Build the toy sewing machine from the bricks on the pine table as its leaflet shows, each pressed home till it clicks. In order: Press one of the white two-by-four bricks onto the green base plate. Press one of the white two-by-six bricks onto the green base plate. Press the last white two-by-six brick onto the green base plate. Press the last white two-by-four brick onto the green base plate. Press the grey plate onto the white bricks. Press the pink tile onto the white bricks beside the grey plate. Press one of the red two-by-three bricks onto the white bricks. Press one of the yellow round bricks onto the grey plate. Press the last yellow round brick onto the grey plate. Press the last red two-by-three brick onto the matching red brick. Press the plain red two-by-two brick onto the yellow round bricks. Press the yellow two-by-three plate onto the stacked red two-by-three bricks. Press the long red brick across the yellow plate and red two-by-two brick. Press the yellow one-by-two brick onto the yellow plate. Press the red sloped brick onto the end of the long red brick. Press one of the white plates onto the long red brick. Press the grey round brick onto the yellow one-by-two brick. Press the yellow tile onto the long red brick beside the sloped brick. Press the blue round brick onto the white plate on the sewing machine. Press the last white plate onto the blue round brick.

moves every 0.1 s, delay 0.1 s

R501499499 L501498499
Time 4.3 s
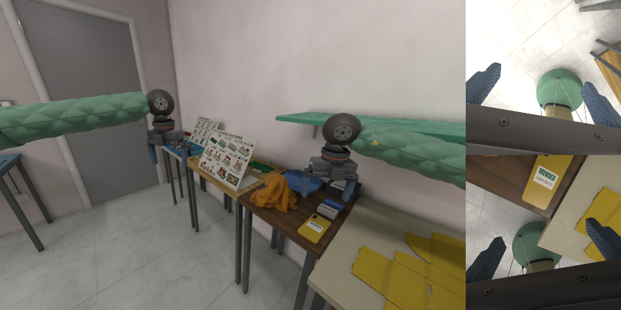C521 R571577354500600500599500484110e675555290 L440562382500600500599500484110e335526314

L500498503502502500500
L499497510504504499500
L498496522507508498500
L497494536511513497500
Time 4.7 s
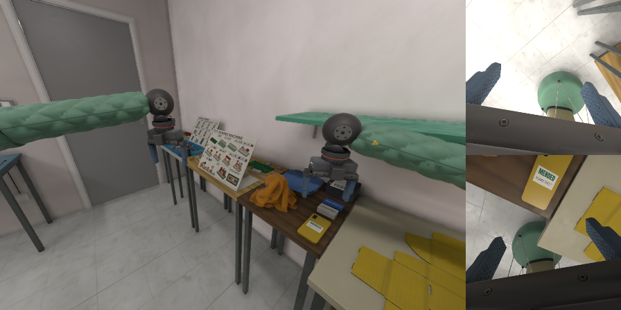C521 R571577354500600500599500484110e675555290 L439561385501600504598499479110e334526315

R500499499 L496493548515518495500e502505505
L496492554517520493500
L496490555518521492500
L497490557518522490500e500514506
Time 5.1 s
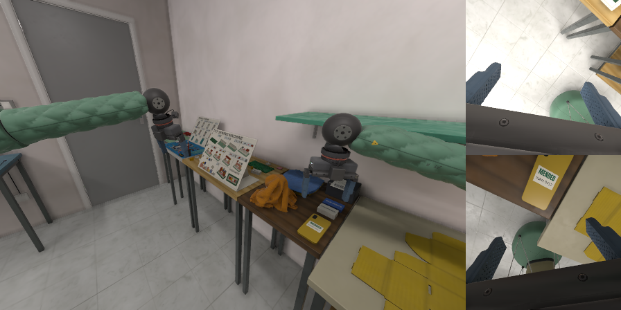C521 R571577354500600500599500484110e675555291 L438559406513596523589499454110e334529315

L497490554516521489500e501514507
L498491548514518490500e503513509
L499493537511514491500e505510510
L500493524507509494500
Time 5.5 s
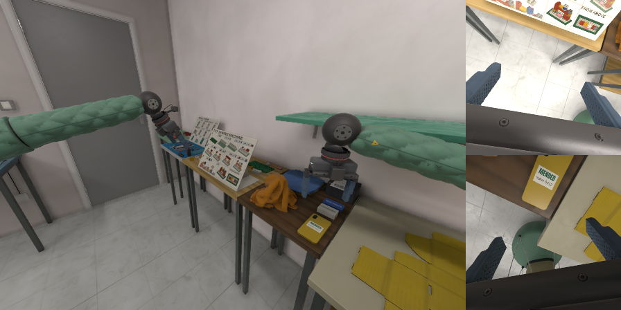C521 R571577354500600500599500484110e675554290 L436556429535586536571500430110e334534317

L501495512504505496500
hold
hold
hold
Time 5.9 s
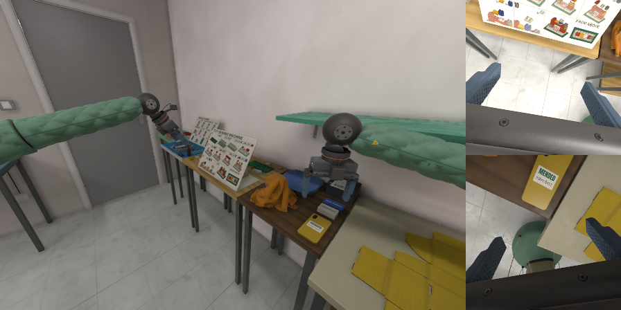C521 R571577354500600500599500484110e675554290 L436555434542583537567500425110e334536318

hold
hold
L501497498
L502496497
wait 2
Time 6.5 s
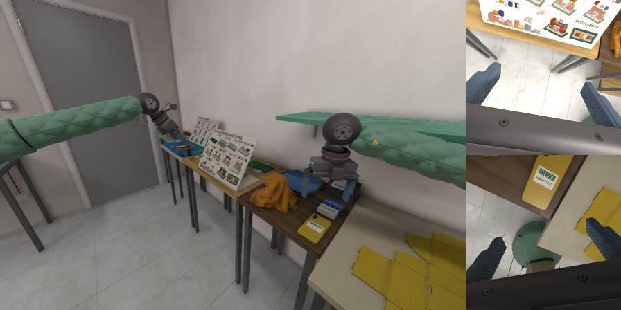C521 R571577354500600500599500484110e675554290 L436554433542583537567500426110e334536318

hold
L501497493499497502500
L501495486497492504500
L502491474493486507500
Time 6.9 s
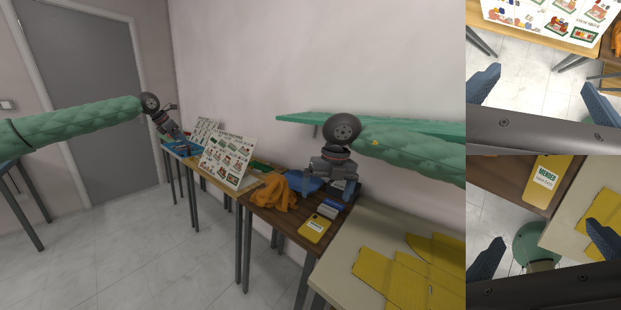C521 R571577354500600500599500484110e675554290 L436554432539584538569500428110e334536317

L502488465489480509500
L503486458487476509500e510475503
L503486456486476509500
L503486453484475508500
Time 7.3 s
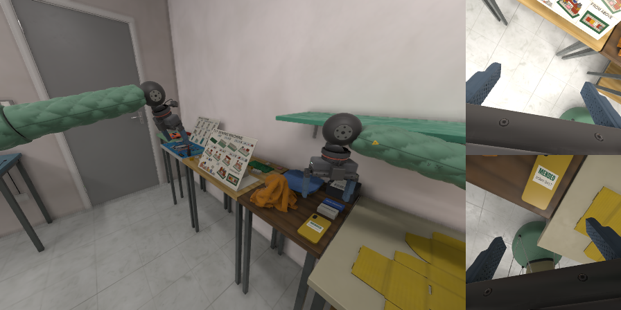C521 R571577354500600500599500484110e675555290 L437550417518593532588500452110e335529317

L504486453483474506500
L505486453483475504500e512481505
L506485453483475503500e511481503
L506484451482474501500e508485502
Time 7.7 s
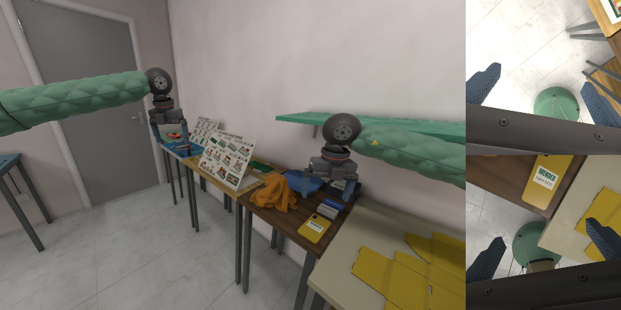C521 R571577354500600500599500484110e675554290 L439544397502599512599499488110e339520317

L507484451482475500500e505489500
L507484453483476498500e502492498
L508486457484478497500e499497497
L506489468488483497500e499499498
